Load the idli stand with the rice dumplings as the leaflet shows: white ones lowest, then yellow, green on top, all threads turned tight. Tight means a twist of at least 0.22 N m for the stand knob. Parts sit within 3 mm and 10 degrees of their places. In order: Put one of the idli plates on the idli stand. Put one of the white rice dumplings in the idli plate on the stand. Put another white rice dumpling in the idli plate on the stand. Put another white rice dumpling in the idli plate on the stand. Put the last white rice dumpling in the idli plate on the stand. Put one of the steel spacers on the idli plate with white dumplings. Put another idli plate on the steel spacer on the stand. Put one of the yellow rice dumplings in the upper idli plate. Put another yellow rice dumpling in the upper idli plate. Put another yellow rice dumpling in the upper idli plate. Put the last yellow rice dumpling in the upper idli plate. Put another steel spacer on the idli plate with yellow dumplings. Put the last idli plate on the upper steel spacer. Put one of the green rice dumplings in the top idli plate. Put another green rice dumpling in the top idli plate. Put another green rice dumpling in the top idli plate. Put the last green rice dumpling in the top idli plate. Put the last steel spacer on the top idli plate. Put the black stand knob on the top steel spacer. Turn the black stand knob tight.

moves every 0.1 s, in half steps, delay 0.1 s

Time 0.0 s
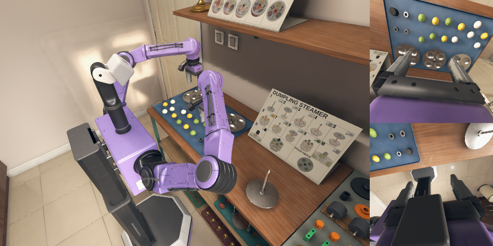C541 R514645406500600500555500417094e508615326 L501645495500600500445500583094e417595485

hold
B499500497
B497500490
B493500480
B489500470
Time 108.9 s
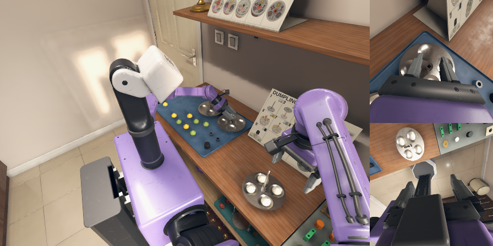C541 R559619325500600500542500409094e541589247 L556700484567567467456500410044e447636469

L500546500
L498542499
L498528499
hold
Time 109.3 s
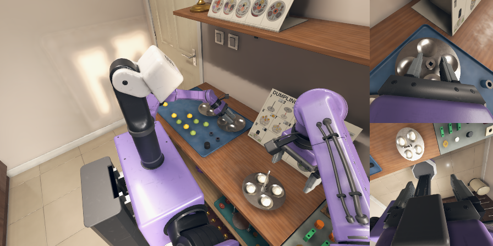C541 R559619325500600500543500409094e541589247 L556707484567567467455500411044e449639469

L500504500
L500502500500500500460
L500502500500500500460
L500500500500500500470
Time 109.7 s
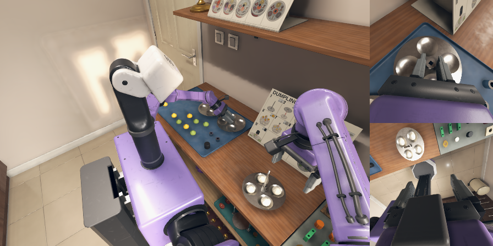C541 R559619325500600500543500409094e541589247 L556708484567567467455500411023e449640469

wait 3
L500480500
L501456498
L502418494
L501390484
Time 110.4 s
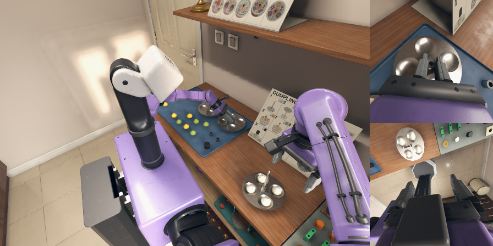C541 R559619326500600500542500409094e541589247 L556706484567567467455500411022e448639469

L501378460e462462506
L506382431499500502500e460468502
L508398404
L511410386500500500500
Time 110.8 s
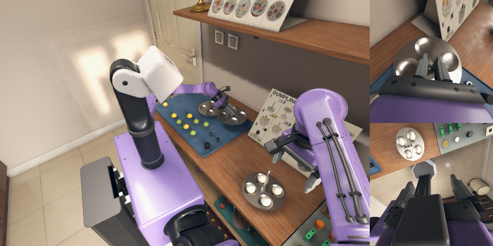C541 R559619325500600500542500409094e541589247 L556689479567567467456500410022e443633470

L511420374
L512424370500498500500
L512428370
L513430368
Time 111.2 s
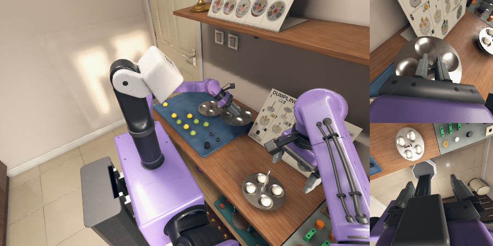C541 R559619325500600500542500409094e541589247 L558675460567567468456501410022e439630470

L512434367498500499500
L513438365
L512444363
L512450360
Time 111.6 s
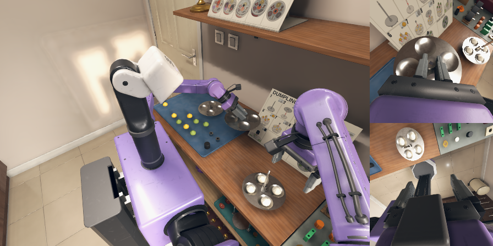C541 R559619325500600500542500409094e541589247 L561664439567567468457500410022e441626470

L513456358500498500500
L513464358e569474492
L512472355
L512478355
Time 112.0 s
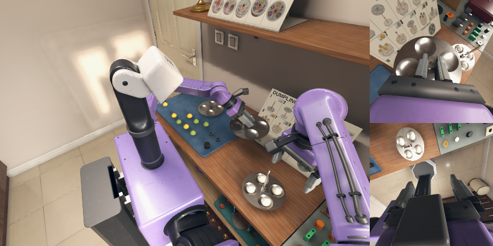C541 R559619325500600500543500409094e541589247 L563657416567567469458500409022e450621469

L512484353
L513490354498498499500
L512496353
L513498354
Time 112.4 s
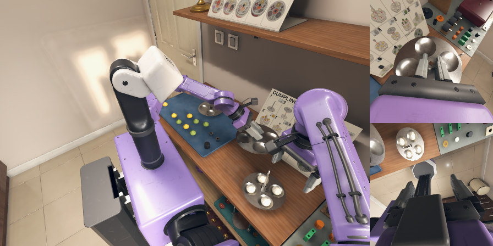C541 R559619325500600500543500409094e541589247 L565654393567567469458500409022e465616465

L511502357
L510508369
L507522398
L505530433
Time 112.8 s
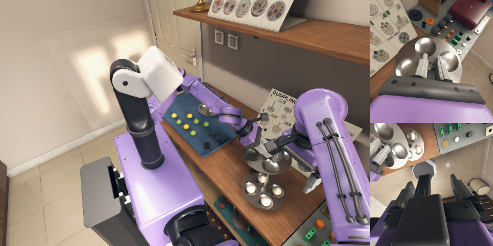C541 R559619325500600500542500409094e541589247 L567654369568567470459500409022e482611455

L503528468
L500516490
L498506499
hold
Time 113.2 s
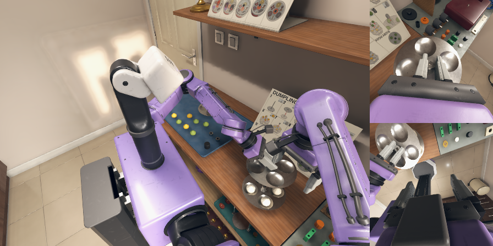C541 R559619325500600500543500409094e541589247 L568658361568567469459500409022e489612450

hold
hold
L500502500500504500500
L500506500500510500500
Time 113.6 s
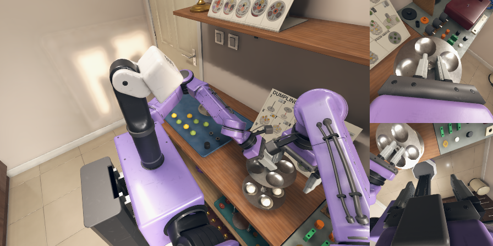C541 R559619325500600500543500409094e541589247 L568659361568567469459500409022e489612450

L500512500500514500500
L498516499500516500500
L498520499
L500526500
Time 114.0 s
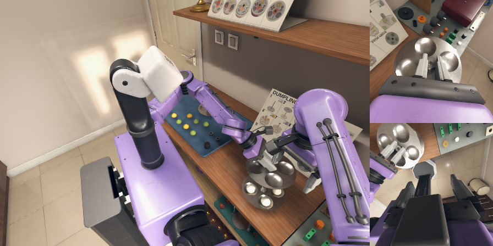C541 R559619325500600500542500409094e541589247 L568660361565567465453500412022e489613451

L499530502
L499532502
L499530502
L498532499
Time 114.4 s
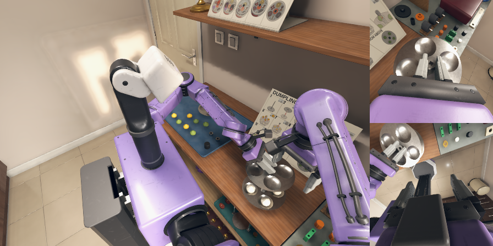C541 R559619325500600500542500409094e541589247 L568665361565567464451500413022e489616451

L498542499
L500554500
L500566500
L499576502
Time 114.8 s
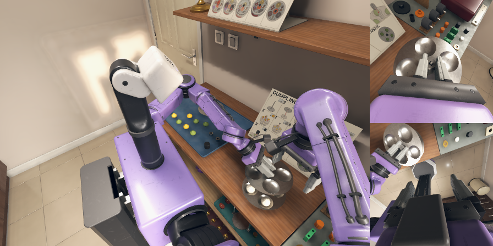C541 R559619325500600500542500409094e541589247 L568671361565567464451500413022e490619451

L499576502
L499570502
L500556500
L500540500
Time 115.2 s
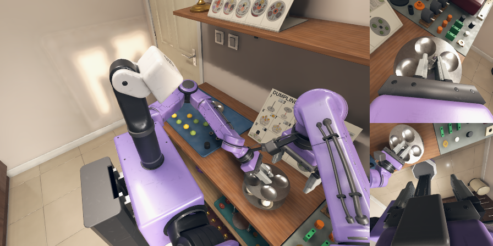C541 R559619325500600500542500409094e541589247 L568683361565567464451500413022e491626451

L498524499
hold
hold
hold
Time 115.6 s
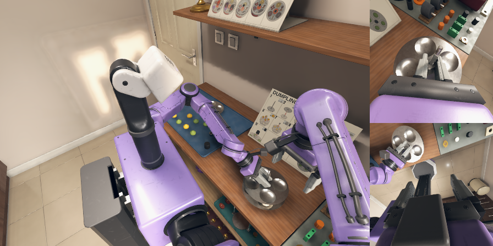C541 R559619325500600500543500409094e541589247 L568689361565567464451500413022e492630451

L499502502502500501514
hold
hold
hold
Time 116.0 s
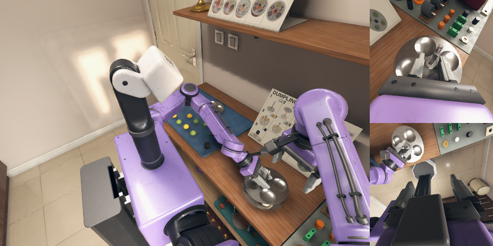C541 R559619325500600500543500409094e541589247 L568689361565567464451500413036e492630451

L500496500
L500478500
L500454500
L500418500
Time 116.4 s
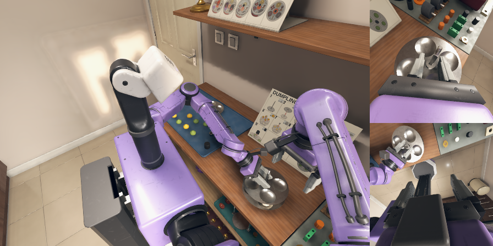C541 R559619325500600500542500409094e541589247 L568687361565567464451501413036e492629451

L500390500e485440507
L499368502
L493364510499500502503
L475396546502492508500
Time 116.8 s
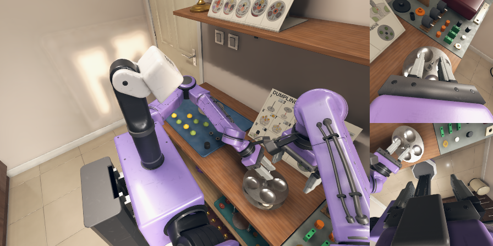C541 R559619325500600500542500409094e541589247 L568670361565567464451501413038e490620451

L455438586503482517500
L438476618506474523500
L432494633506470526504
L429504638505470528500
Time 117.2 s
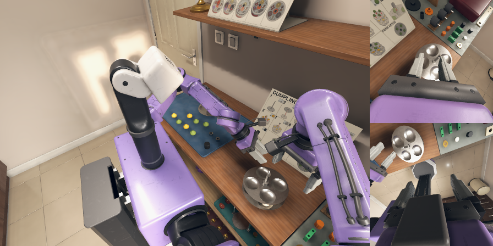C541 R559619325500600500543500409094e541589247 L561659374562573471460498408043e480612457

L428506640507470529503
L428508640507468529500
L426508639507468529500
L425512640507468529500
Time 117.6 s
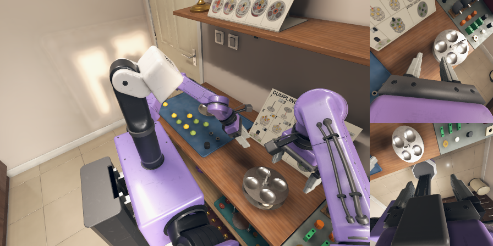C541 R559619325500600500543500409094e541589247 L550660397554582484476496403046e463611464

L425514640507468529505
L425518640508468530500
L425522637507468532500
L425526637506468531500
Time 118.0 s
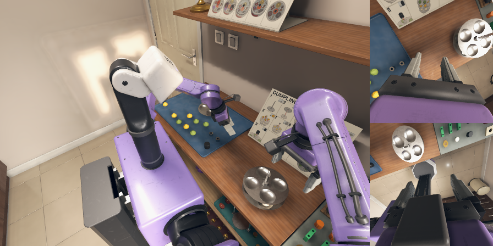C541 R559619325500600500543500409094e541589247 L538662419543590495494497400051e446613468

L426530636504468529500
L424536635500468529500
L425540633495468528500
L425544630492468529500
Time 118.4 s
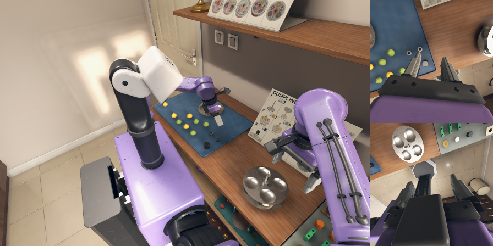C541 R559619325500600500542500409094e541589247 L526666441528596502511498401051e433619468

L426546629491470528500
L427550627491470528500
L427554627491470528500
L428558625491470528500
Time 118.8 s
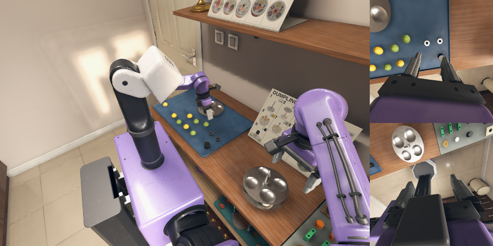C541 R559619325500600500543500409094e541589247 L514673461514599499528495404051e424625467

L428562625491470528500
L426562624492470529500
L426564624492468529500
L428562623492468529500
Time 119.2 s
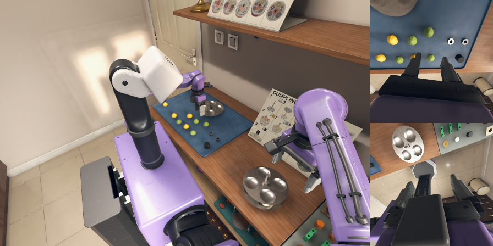C541 R559619325500600500542500409094e541589247 L503682481500600494544495410051e421628466

L428562623491470528500
L431562618492470526500
L434562610493474524500e549496514
L448560586496480519500
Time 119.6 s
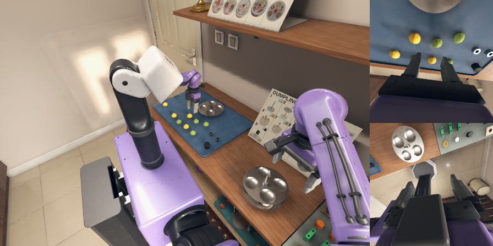C541 R559619325500600500543500409094e541589247 L492692500488598487559497419051e425627467

L465554558498486513500
L481538531
L490520515502496504500
hold
